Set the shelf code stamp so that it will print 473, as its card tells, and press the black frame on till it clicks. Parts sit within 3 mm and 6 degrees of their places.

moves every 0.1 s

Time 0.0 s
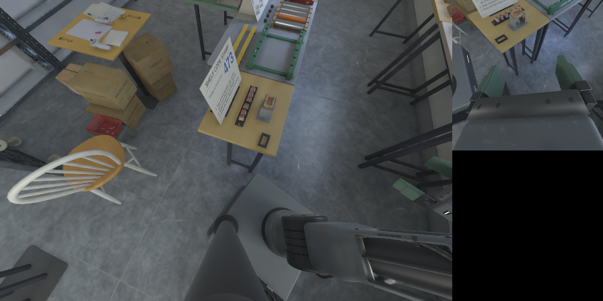C568 R628603277461542582582476551094e577537235

hold
B500500498
B500500492
B500500484
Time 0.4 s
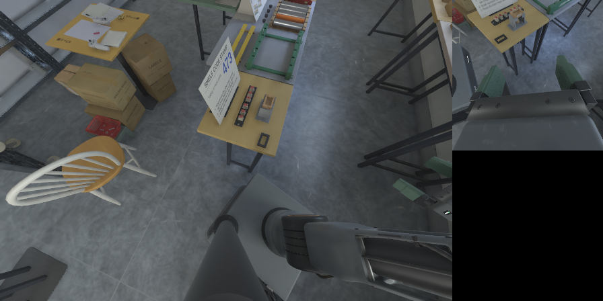C568 R628603277461542582582476551094e577537235

B500500475
B500500468
B500500461
R500500499 B500500455
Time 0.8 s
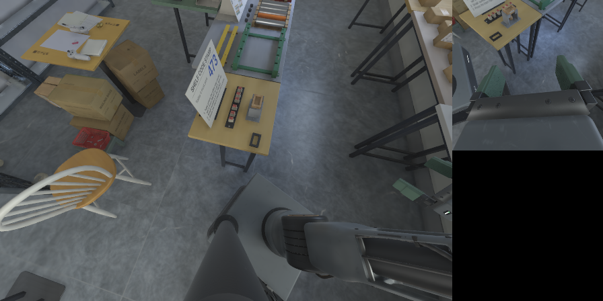C568 R628603277461542582582476551094e577537235

B500500448
B500500443
R501500500 B500500437
B500500432
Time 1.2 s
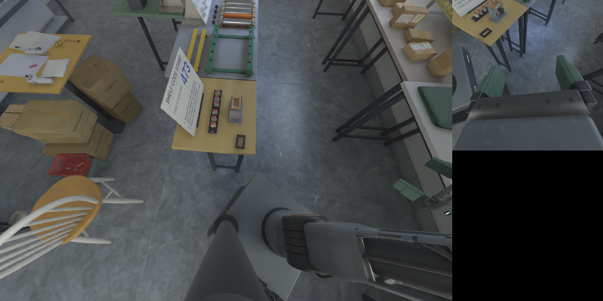C568 R629603277461542582582476551094e577537235

B500500428
B500500424
B500500421
B500500419
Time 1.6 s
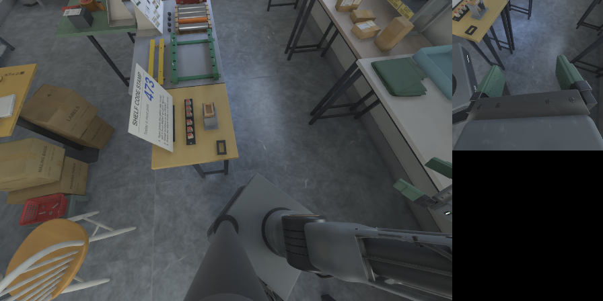C568 R629603277461542582582476551094e577537235

B500500418
B500500415
R500500499 B500500416
B500500418
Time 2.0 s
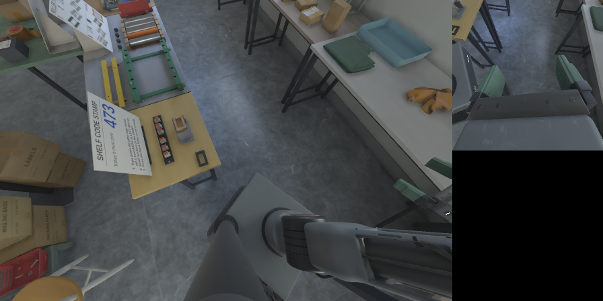C568 R629603277461542582582476551094e577537236

B500500418
B500500420
B500500425
B500500428
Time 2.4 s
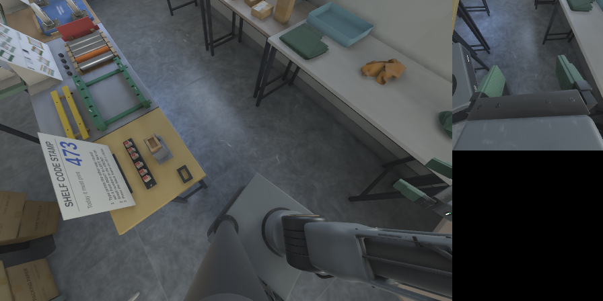C568 R629603277461542582582476551094e577537236

B500500432
R500500501 B500500437
B500500444
B500500450
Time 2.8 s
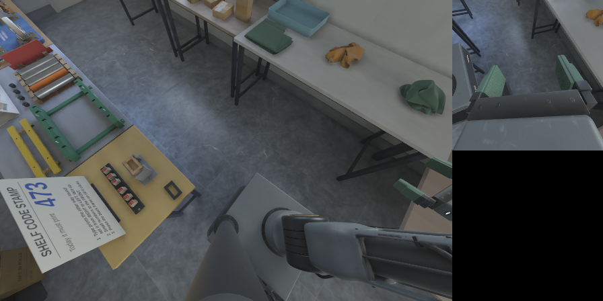C568 R629603277461542582582476551094e577537236

B500500456
B500500462
B500500469
B500500477
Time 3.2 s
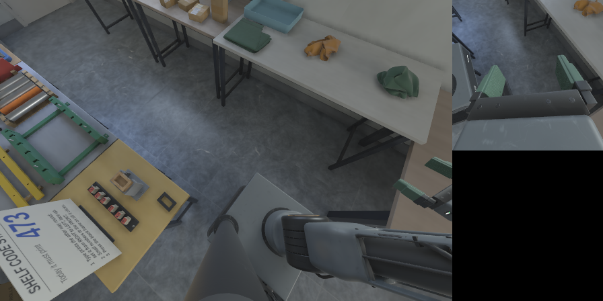C568 R629603277461542582582476551094e577537235

B500500486
R499500501 B500500494
B501500500
B503500506
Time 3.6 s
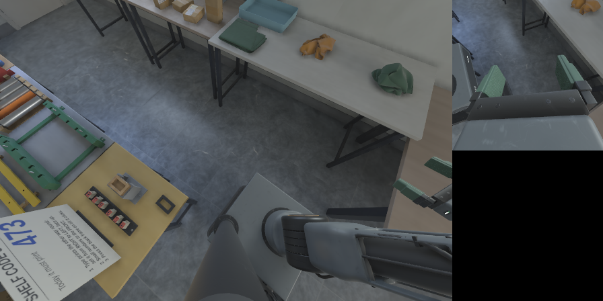C568 R628603277461542582582476551094e577537235

B506500512
B510500517
B513500522
R500500501 B516500527
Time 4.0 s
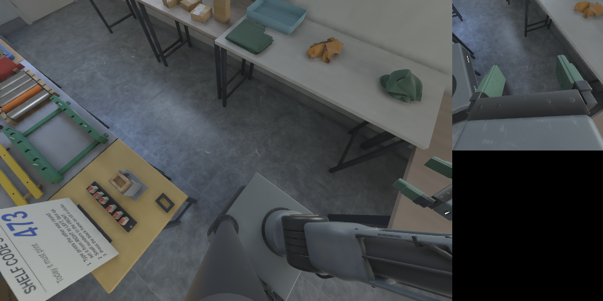C568 R628603277461542582582476551094e577537234

B519501532
B522501536
B524501540
B527501543
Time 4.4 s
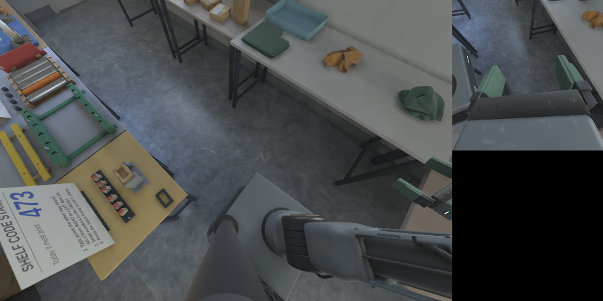C568 R628603278461542582582476551094e576537234

B530501548
B532502553
R500500501 B535502558
B537502559
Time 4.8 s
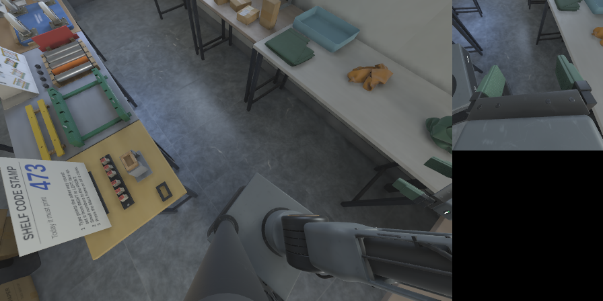C568 R628603278461542582582476551094e576537233

B539502562
B541503568
B543503570
B545503573
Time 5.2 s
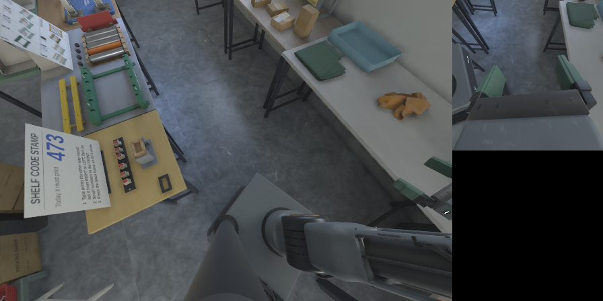C568 R628603278461542582582476551094e576537233

B547503575
B548504577
B549504580
B549504580
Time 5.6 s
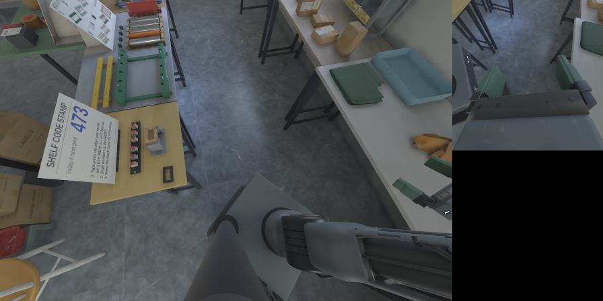C568 R628603278461542582582476551094e575537232

B550504581
B551504583
B552505583
B553505585
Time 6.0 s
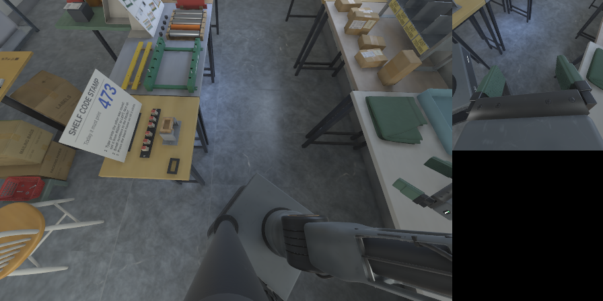C568 R628603278461541582582476551094e576537232

B553505585
B552505583
B552505584
B552505583
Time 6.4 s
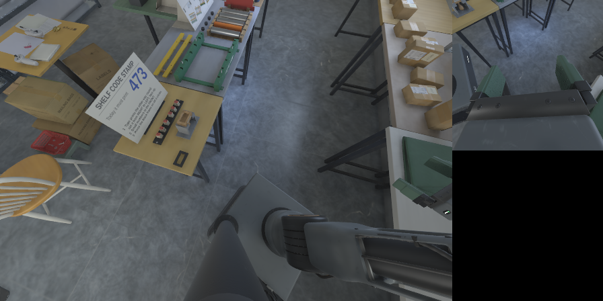C568 R628603278461542582582476551094e576537232

B551505581
R499500500 B551505581
B549504578
B548504576
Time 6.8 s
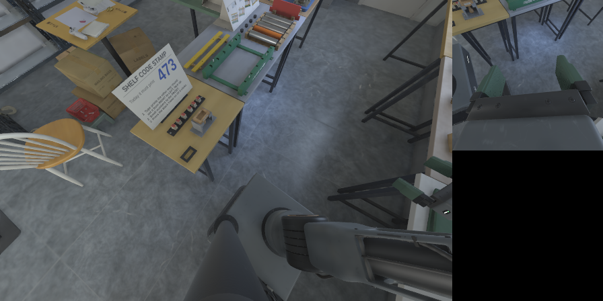C568 R628603278461542582582476551094e576537232

B547504576
B545504573
B543504569
B542504566
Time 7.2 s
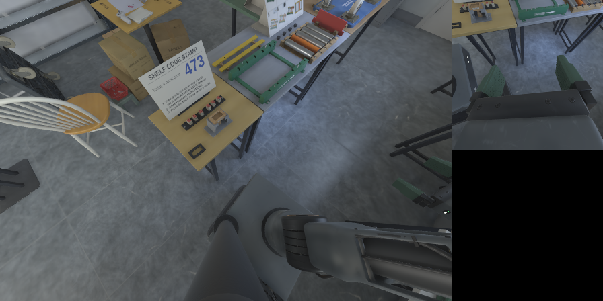C568 R628603278461542582582476551094e576537233

B541503562
B538503557
B535503554
B533502551
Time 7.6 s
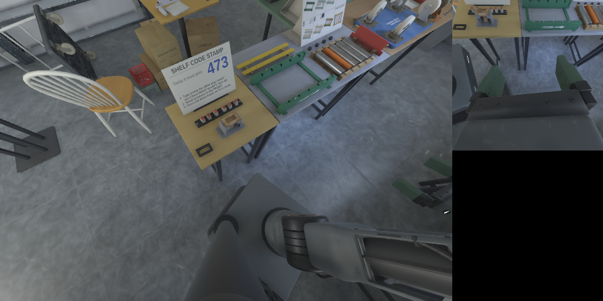C568 R628603278461542582582476551094e576537233

B530502544
R500499499 B529502541
B526502536
R500500499 B523501531
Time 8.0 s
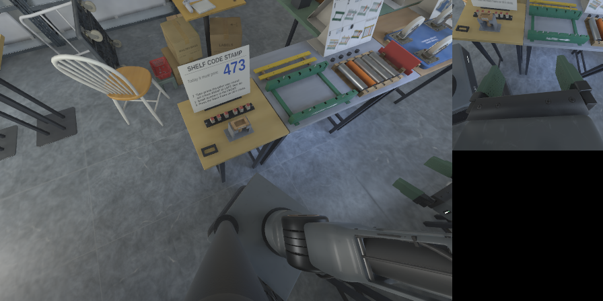C568 R628603278461542582582476551094e576537234

B520501526
B517501524
B514501520
B511501516
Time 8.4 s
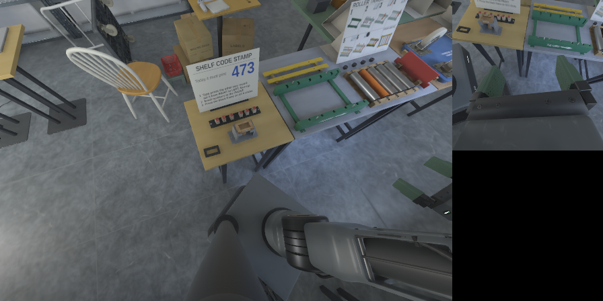C568 R628603278461542582582476551094e577537235

B509501513
B505501508
B502501504
hold
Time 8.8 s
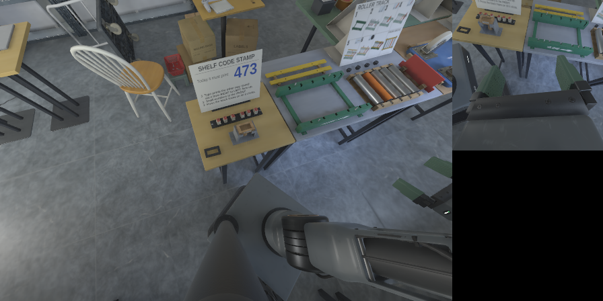C568 R628603278461542582582476551094e577537235

hold
R498501506500498500466 B500500500
R495503513500495501500
R490506524499491502500
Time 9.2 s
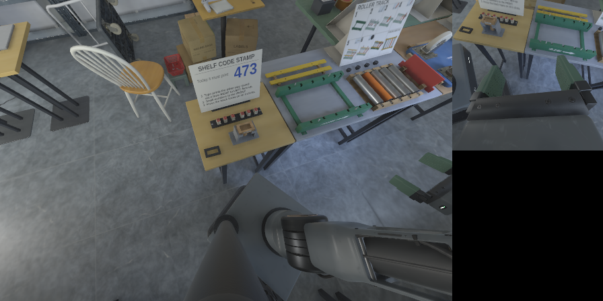C568 R627604280458541581581477554094e578538236

R486509534499487502500
R481512545499484502500
R478513552499482503500
R474514554498481502500
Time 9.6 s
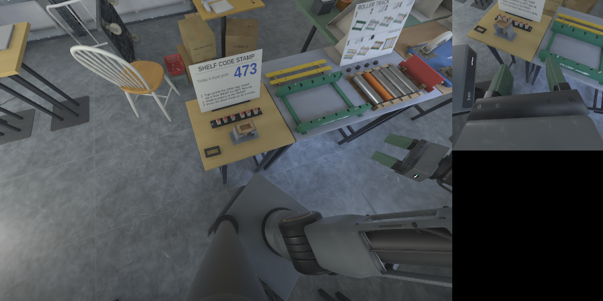C568 R618609302436541565564481575060e584540244

R471514553497481501500
R469513550497482501500
R468514548497483501500
R466514546496485500500
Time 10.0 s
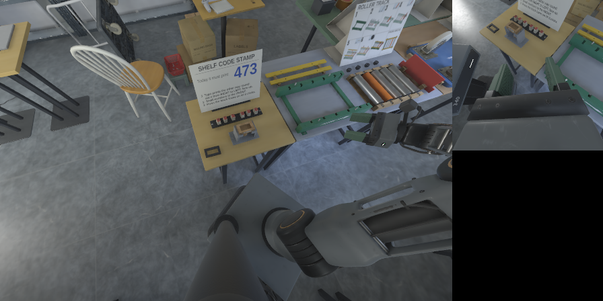C568 R604615323421543543542486590060e588546259

R464512543496486499500
R461512540496487498500
R461512537496488498500
R459511534496488498500
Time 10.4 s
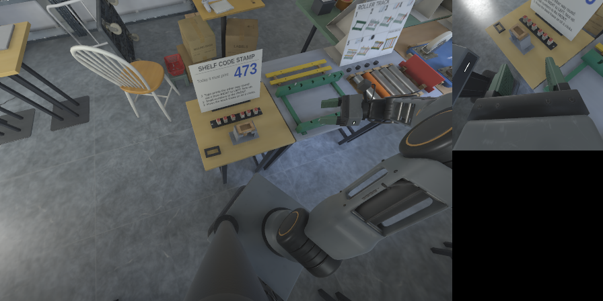C568 R587620340415547523522492597060e585551272

R457511531495489498500
R456511528496490497500
R454510526496490497500
R452510524497489497500
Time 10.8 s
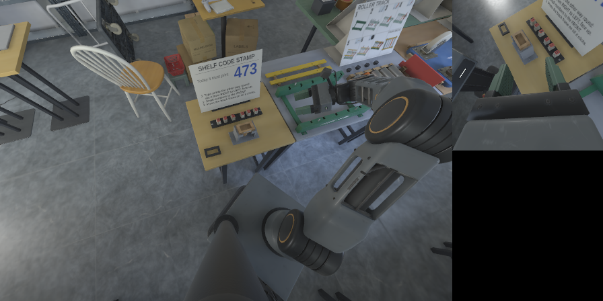C568 R567625352415552506505498600060e578556283

R450511522497489497500
R448511519497490497500
R445511516498490497500
R444511513499489498500
